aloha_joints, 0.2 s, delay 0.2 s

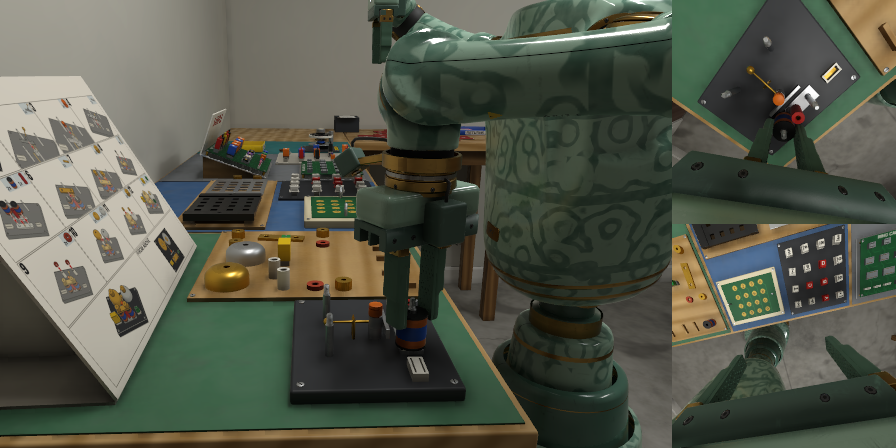R joints 131 58 -79 123 -110 144 -164, 332 -245 302, 0 0 -100, 0 -100 0, 110. L joints 106 86 -103 118 -124 102 -60, 385 426 50, 0 0 -100, -87 -50 0, 29. Torso joints 295. Base. Camera 488 893 266, -6 -96 -27, -100 6 1
[1.854, 1.509, -1.796, 2.059, -2.163, 1.780, -1.050, 0.26, 2.283, 1.008, -1.371, 2.139, -1.922, 2.519, -2.854, 1.00, 0.295, 0.000, 0.000, 0.000]

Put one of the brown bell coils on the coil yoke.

[1.853, 1.507, -1.796, 2.057, -2.163, 1.779, -1.050, 0.40, 2.283, 1.008, -1.371, 2.139, -1.922, 2.519, -2.854, 1.00, 0.295, 0.000, 0.000, 0.000]
